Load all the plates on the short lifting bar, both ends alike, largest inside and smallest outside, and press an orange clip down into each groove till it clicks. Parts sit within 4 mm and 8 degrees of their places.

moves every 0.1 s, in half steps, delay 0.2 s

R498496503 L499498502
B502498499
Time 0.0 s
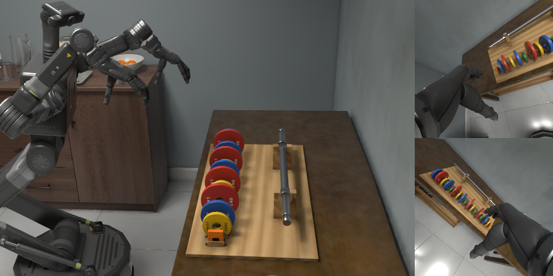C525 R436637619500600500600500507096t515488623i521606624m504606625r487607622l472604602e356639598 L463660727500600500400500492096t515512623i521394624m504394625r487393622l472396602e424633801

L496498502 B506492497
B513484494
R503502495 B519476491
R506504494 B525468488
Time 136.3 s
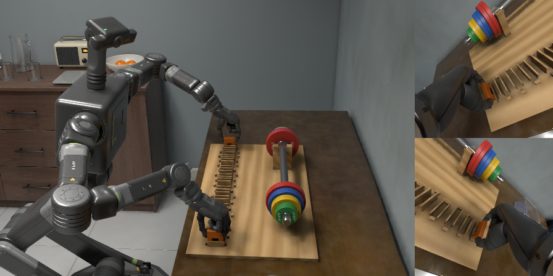C525 R500723566501600500599499489025t515518624i516573625m507543573r490541565l479540559e413669520 L518723727500600500401500511025t515481624i516426625m506456573r490460565l479461559e441662789

Rt507553473i509445468m500500497r500500497l500500498 Li511556467m500500497r500500497l501499498
Rt507548475i511441467m500500497r500500497l500500498 Lt505452476m500500497l501500498
Rt506544479i511440469m500500497r500500497l500500498 Lt505456478m500500497r500500497l500500498
Rt506541480i511441470m500500497r500500497l500501498 Lt504458480i511561469m500500497l500500498
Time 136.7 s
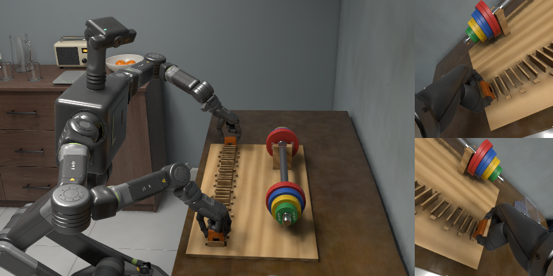C525 R499723566500600500599500489021t515525623i515579624m507543569r490541561l479540555e413669520 L517723727499600500401499511021t516474623i514420624m506456569r490460561l479460555e441662789

R503490499t505540481i510442471m500500497l500501498 L504490500t505460481i511559471m500500497r500499497l500500498
R503476499t505539482i510443473m500500497r500501498l500501498 L504478500t504461482i510558472m500500497l500499498
R503460499t505538484i510444475m500501498l500501498 L504460500t504462483i510557474m500499498r500499498
R505446499t504537484i509445475m500501498r500501498 L503442499t504462484m500499498r500499499l500499499
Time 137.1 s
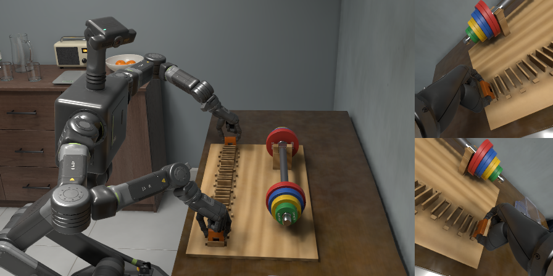C525 R499722566500600500599500489021t515525623i514579624m507543565r490541558l479541553e413669520 L518722727499600500401499511021t515474623i514421624m506456565r490460558l479460553e441662789

R512440500t504537485i509445476m500501499r499501499l500501499e513484501 L508438498t504463484i510556475r500499499l500499499
R525438501t503536485i509446477r499501499 L521436496i510556475r500499499
R548442501 L543440491e539484486
R572446501 L566444483
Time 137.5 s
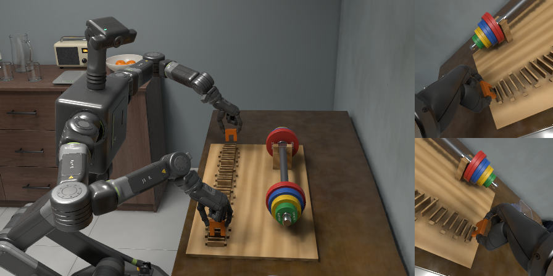C525 R501711566501600500599499489022t516525623i515579624m507545563r490542556l478542551e415666520 L519711727500600500401500511022t515475623i514421624m506455563r490458557l478459551e442660788

R586448500 L582446479r500499499
R588454501t504537484i509445476r500501500 L588454478
R592452501 L590454477
R591456500 L590454477
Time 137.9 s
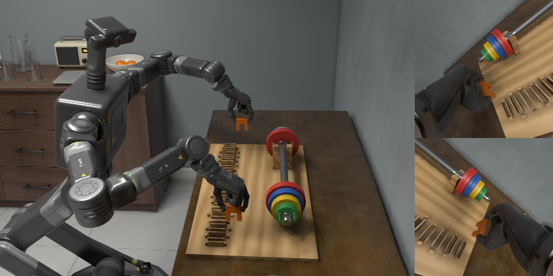C525 R517700566500600500599500489022t515525623i515579624m507545563r490542556l478542551e432667524 L534699724499600500401499511022t515475623i514421624m506455563r490458556l478459551e457657782

R588458501e574484540 L586458477e567480447
R581462502 L582462479
R570470500 L571470482
R560482501 L560482482
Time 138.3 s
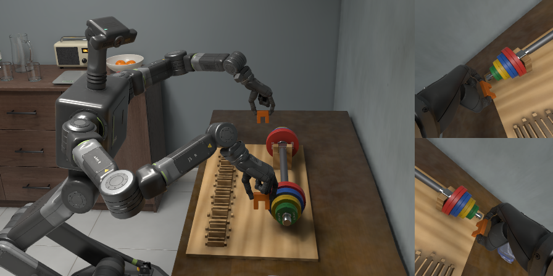C525 R537691567500600500599500489022t515525623i514579624m507545563r490543556l478542551e448664533 L554691719499600500401499511022t515475623i514421624m506455563r490457556l478459551e471654770

R546494502501500498500 L545496487
R530508501 L528512491
R514516499 L514520497t503462483i510557474
R503518499 L504520498
